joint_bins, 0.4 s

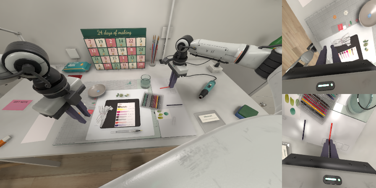R joints 87 62 -91 91 -92 87 -53, 483 -387 50, 0 -1 -100, 99 -16 0, 4. L joints 96 36 -90 111 -84 92 -50, 404 118 118, 0 0 -100, 81 -59 0, 20. Torso joints 263. Base. Head -22 49. Camera 142 -30 479, 61 -25 -75, -38 -92 0

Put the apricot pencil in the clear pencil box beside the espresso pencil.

128 118 128 145 121 129 100 0 128 128 128 128 128 128 128 39 128 128 128 128 128 128
